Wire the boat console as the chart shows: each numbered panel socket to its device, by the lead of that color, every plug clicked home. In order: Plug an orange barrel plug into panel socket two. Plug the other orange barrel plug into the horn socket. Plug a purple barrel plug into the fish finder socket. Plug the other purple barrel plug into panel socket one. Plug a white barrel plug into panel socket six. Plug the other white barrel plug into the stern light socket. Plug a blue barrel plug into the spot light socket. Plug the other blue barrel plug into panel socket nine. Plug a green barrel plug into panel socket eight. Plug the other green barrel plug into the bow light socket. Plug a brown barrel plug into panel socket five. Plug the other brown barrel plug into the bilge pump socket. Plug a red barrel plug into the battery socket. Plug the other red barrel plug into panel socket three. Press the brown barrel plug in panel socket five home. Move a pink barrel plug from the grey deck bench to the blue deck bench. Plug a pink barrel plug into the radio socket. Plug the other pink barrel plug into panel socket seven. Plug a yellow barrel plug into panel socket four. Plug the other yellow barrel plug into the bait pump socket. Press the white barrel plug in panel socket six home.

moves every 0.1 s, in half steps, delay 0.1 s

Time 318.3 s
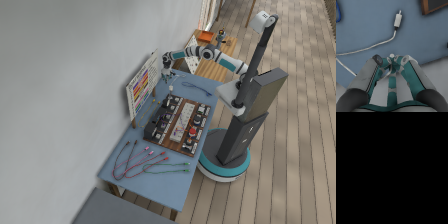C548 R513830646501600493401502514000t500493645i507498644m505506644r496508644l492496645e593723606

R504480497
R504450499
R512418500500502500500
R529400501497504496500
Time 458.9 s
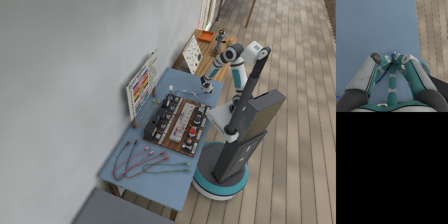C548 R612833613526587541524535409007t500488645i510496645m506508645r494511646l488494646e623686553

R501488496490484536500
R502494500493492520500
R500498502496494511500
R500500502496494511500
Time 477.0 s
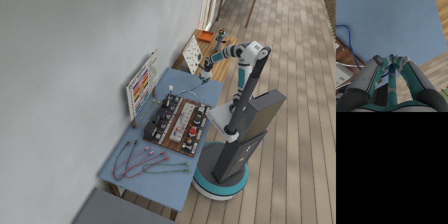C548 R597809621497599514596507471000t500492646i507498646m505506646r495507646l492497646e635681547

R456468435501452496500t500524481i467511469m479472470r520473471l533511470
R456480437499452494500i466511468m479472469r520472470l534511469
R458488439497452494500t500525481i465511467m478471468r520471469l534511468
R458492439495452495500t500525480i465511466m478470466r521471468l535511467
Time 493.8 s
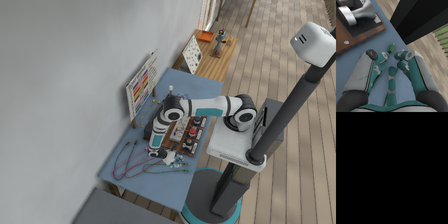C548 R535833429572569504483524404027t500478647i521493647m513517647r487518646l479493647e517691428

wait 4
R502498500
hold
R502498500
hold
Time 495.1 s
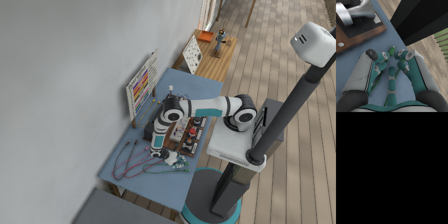C548 R540835430572569504484522404029t500477647i522493647m513518647r487518646l479493647e517692428

R527510505500502500500
R525512504
R519514503
R513516502t500502500i498501500m499498500r501499500l502501500
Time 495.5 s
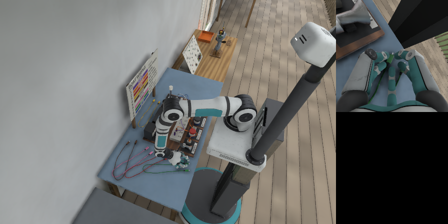C548 R546837431572569504483522404031t500476647i522493647m514519647r486519646l478493647e517693429

R506514501t500506500i495502500m497495500r503496500l506502500
R502508500t500509500i491503500m495493500r505494500l509503500
R502504500t500506500i494502500m496495500r505492501l504502500
R502502502t500506500i494502500m496495500r501496501l500501500
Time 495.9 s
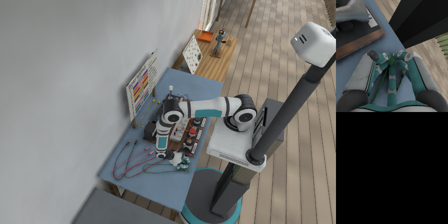C548 R547840431572569504483522404021t500482647i518494647m511515647r490515646l484494647e517696429

Rt500502499i497501499m498498499r499499499l502502499
R500500502t500504497i494502496m496495496r501496496l506503497
Rt500504497i493502495m496494495r503493495l508504496
R500498500i494502496l508504496
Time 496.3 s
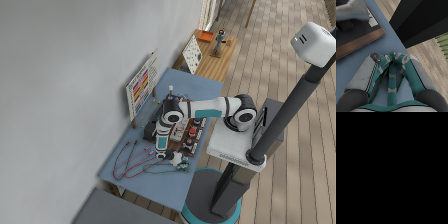C548 R547841431572569504483522404010t500488645i511497645m507510645r493512645l487494646e517697430

R500498500t500502499i497501498m498498498r501496498l505503497
Rt500503498i495502497m497496497r502494497l506504496
hold
Rt500503499m497496498
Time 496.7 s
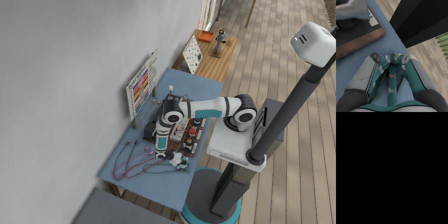C548 R546841431572569504483523404008t500488645i510497645m506509644r493512645l489494645e517697429

Rl506504497
hold
hold
hold
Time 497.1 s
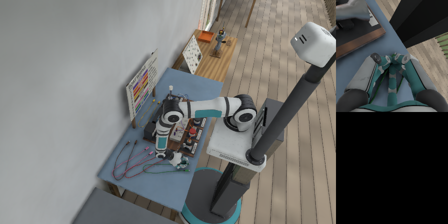C548 R546841431572569504483522404008t500489645i510497644m506509645r493512645l489494646e517697429

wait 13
R502496502
R502492502
R502488500
R502484502500504502500
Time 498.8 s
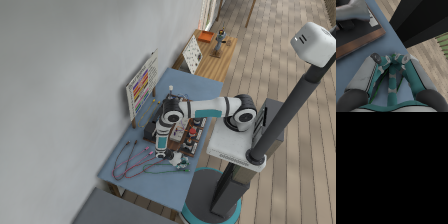C548 R546840431572569504483522404008t500489645i510497644m506509645r493512645l489495646e517696430

R502482510504522509500
R501480518507544517500
R504482522512554520500
R504484520516554519500
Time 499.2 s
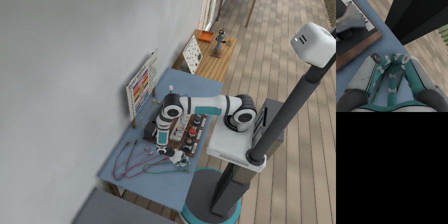C548 R546837433567574494465523409008t500489645i510497644m506509645r493512645l489495646e517689436

R505484515518554519500
R504486511520552521500
R504486509524550520500
R503486506530548521500
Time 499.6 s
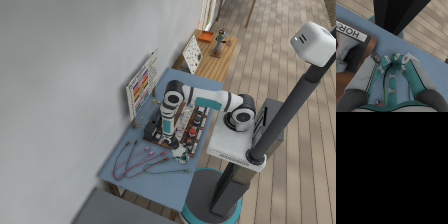C548 R546834436546587480425526439008t500489645i510497644m506509645r493512645l489495646e519677448

R502488502535542522500
R499490494539536523500
R498490488542530529500
R497492484544522531500
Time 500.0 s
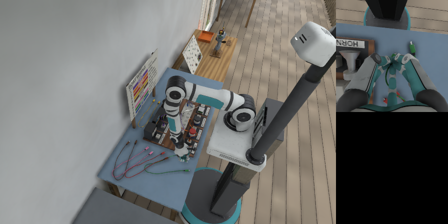C548 R545832436528596491408524469008t500489645i510497644m506509645r494512645l489495646e520671443

R497496482547510532500
R501500482545502534500
R503502483541494537500
R505506483539488536500
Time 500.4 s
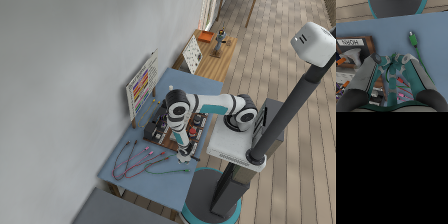C548 R543832433500596526401505484008t500489645i510497644m506509645r494512645l489495646e522673407

R507508484535482536500
R512512486533478537500
R510510490526480532500
R507506495513488516500
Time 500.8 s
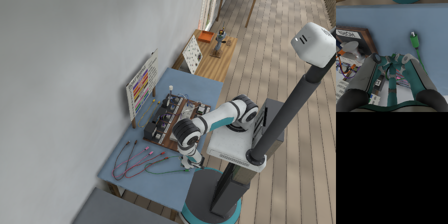C548 R544833430471583548406484469008t500489645i510497644m506509645r494512645l489495646e535688377

hold
hold
hold
hold
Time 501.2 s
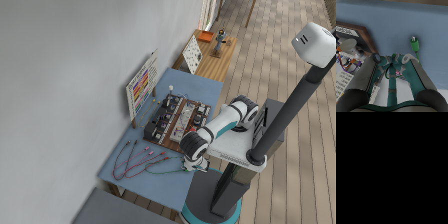C548 R544834430466580550408482466008t500489645i510497644m506509645r494512645l489495646e537689375

hold
R502500500
hold
hold
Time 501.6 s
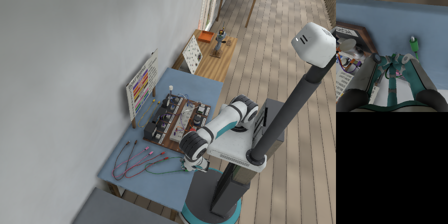C548 R544834430466580550408482466008t500489645i510497644m506509645r494512645l489495646e537689375

hold
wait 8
R505512495512500510500i496501498m498496498
R508522490521500516500t500502499m498497498r502494498l505503497
R512518488r502495498
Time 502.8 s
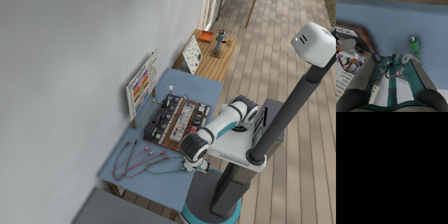C548 R544836429462575554409480465008t500489645i510497645m506509645r494512645l489495646e544696367

R508508490502500502500i496501498
R505506495493500495500t500501500i498501499m499498499r501496498l504503498
R501506496484500489500t500498501i501500501m501501501r500498500l501502500
R500502498472500481500t500497501i503499502m503502502r500499500l500501500
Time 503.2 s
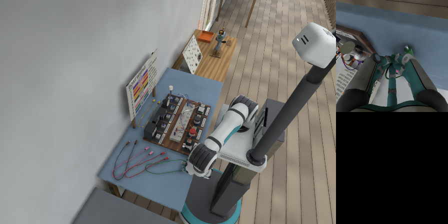C548 R546837427462574555409479464010t500488645i510497645m506509645r491513646l486495647e544695367

R498498500463500474500i503499501m503502502
R499494506460500473500r501497499
R498494509458500473500r501496499l503501499
R498494509458500471500r501495499l503501499
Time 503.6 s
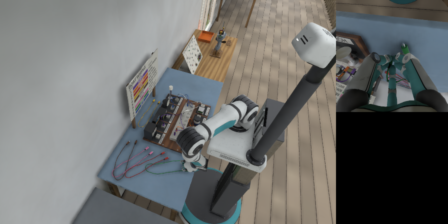C548 R546836426474589537406486468014t500486646i513496646m508511647r491515647l484495647e531686383

R498494509458500471500
R498494509461500475500r500494499l503503499
R498496509463500476500
R499498508470500479500r499494498
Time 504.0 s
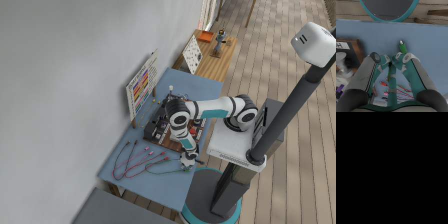C548 R545835426493599509404496471013t500486646i514496646m509511647r493514647l486493647e519676415

R499498508479500486500l502505498
R501500506484500489500r498494498l502506498
R503500504484500489500r498493498
R501498504484500489500l502507498
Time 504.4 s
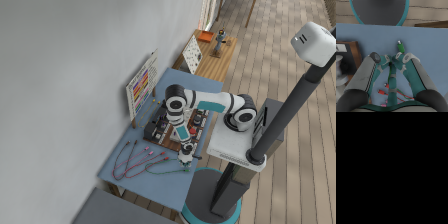C548 R545835427505600492404503471013t500486646i514496646m509511647r493514647l486493647e518673432

R501498508486500490500r497492497
R503500508491500494500r497492497l502508498
hold
Rr496491497l502509498
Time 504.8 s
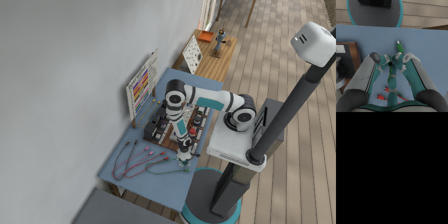C548 R545834428511598483405506470013t500486646i514496646m509511647r493514647l486493647e519673440

hold
Rr496490497l502510498
hold
R502500502495500497500r495489497l502511498
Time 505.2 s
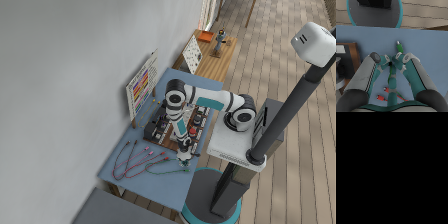C548 R545834427512598483405506470014t500486646i514496646m509511647r493514647l486493647e519673440

R503500504491500494500r495488497l502511497
R503502504486500492500l502512497
R503502504486500492500t500501501m499499500r497492498l502508498
R501504504486500492500t500501500m499499499r499495498l502504499
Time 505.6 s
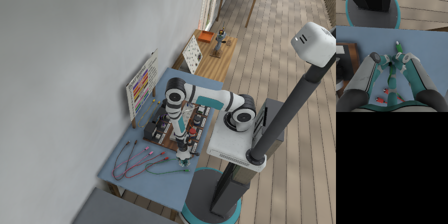C548 R544834428516596476405508470014t500486646i514496646m509511647r492514647l486493647e519674446

R499504508486500490500t500504498i495502498m496495497r503492496l507505497
R503502508490500492500t500504497i494502497m495494496r503491496l508505496
Ri494502497m496495497l507505496
hold
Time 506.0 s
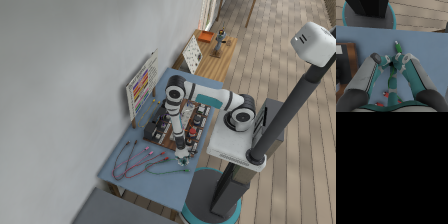C548 R544834428521593469406511469009t500488645i511496645m507509646r495514646l488493647e520675450

R506500501
hold
hold
hold
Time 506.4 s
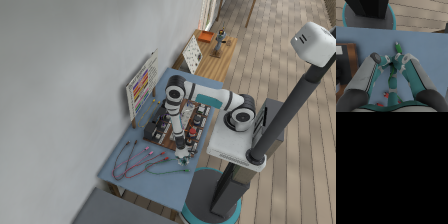C548 R544834428521593469406511469009t500488645i511496645m507508645r495514646l488493647e520675450

hold
hold
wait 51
R504500501505500503500t500503499i495502497m496495497r502490496l507506496
R506500499509500506500t500504498i494502496m495494496r502489495l508506495
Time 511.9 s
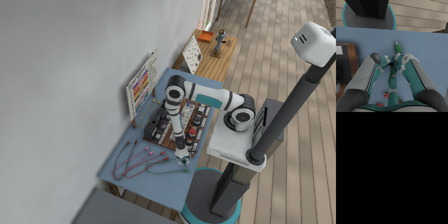C548 R544834428521593470406511469009t500488645i511496645m507508645r495514646l488493647e520675450

R506500499512500508500i493503496l509506495
R506500499512500508500t500504498r502490495
R506500501512500508500
R505500503512500508500l508507495
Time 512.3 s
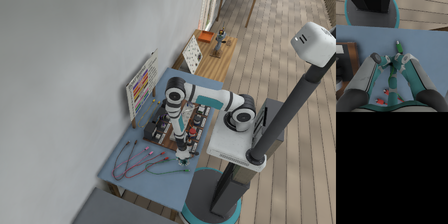C548 R544835428515596478405508470008t500488645i510496645m506508645r496513646l488492647e519674445

R505500503512500508500r502490495
R505500503514500510500t500504498
R503500504514500510500
R503502504514500510500
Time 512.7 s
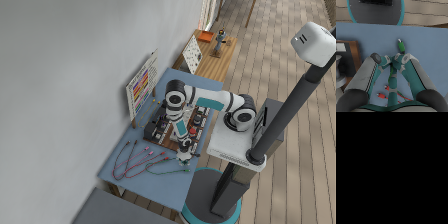C548 R544835429509599487404504471007t500489645i510496645m506507645r496513646l489493646e519673440

R499502506514500508500
R501502508509500506500t500503498i495502497m496496497r501492496l506505496
R503502506505500503500
Rt500503499
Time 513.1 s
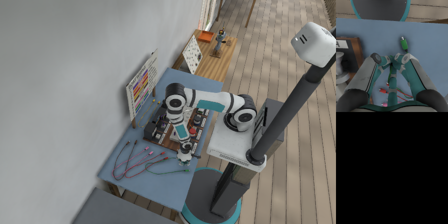C548 R543835430503600495404502471006t500489645i510496645m506507645r495512646l489494646e518673434

Rr502492497
hold
R502500500i495502498
R504500497493500495500
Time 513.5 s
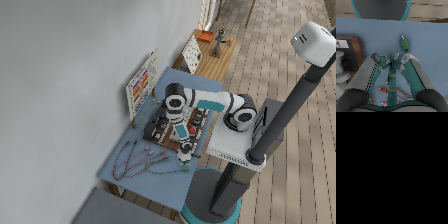C548 R543835430503600496404502471006t500489645i510496645m506507645r495512646l489494646e518673433

R506500497484500491500
R508498499482500489500
R508500499486500490500
R506500499488500492500i495502497l507505496
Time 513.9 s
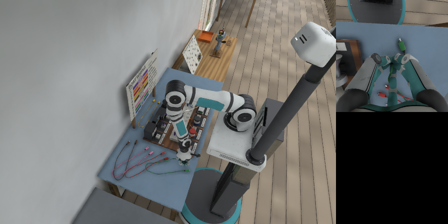C548 R544835429510598485405505471006t500489645i510496645m506508645r495512646l489494646e519673440

R506500499486500490500r502492496
R506500499486500492500t500504497i494503496m495495496r503491495l508505495
R506500499491500494500t500504498i494502496m495495496l509505495
R508500499493500495500
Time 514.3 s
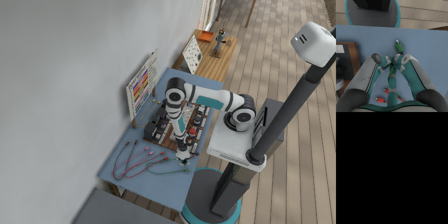C548 R544834428515596478405508470005t500490645i509497645m507507645r495511646l488494646e519673444

hold
hold
hold
R504500501505500503500
